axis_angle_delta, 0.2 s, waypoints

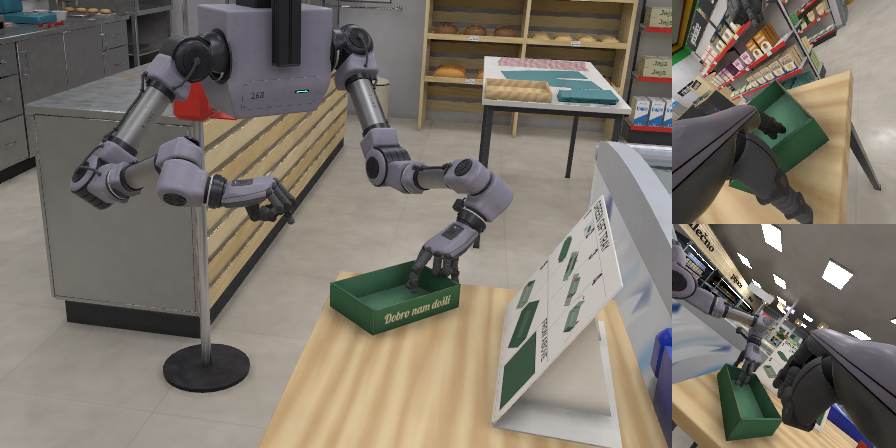R 475 -198 185, 33 58 -74, 37 65 67, 0, tips 21 44 80, 20 47 125, 5 44 75, -11 40 67, -27 37 59. L 579 98 25, 1 -10 -99, 2 99 -10, 96, tips 15 12 123, 26 -104 125, 5 -106 125, -11 -40 66, -27 -38 59. Base. Camera 1658 -868 693, -78 51 -35, 54 84 3

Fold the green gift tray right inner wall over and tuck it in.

right position: -0.1 0.0 0.0; thumb: 0.0 -0.1 0.0; index: 0.0 0.0 0.0; middle: 0.0 0.0 0.0; ring: 0.0 0.0 0.0; little: 0.0 0.0 0.0
left position: -0.2 0.0 2.8; rotation: -0.97 0.24 0.01 2.1; thumb: 0.0 0.0 0.0; index: 0.0 -0.1 0.0; middle: 0.0 0.0 0.0; ring: 0.0 0.0 0.3; little: 0.0 0.0 -0.1
base: 0.0 0.0 0.0
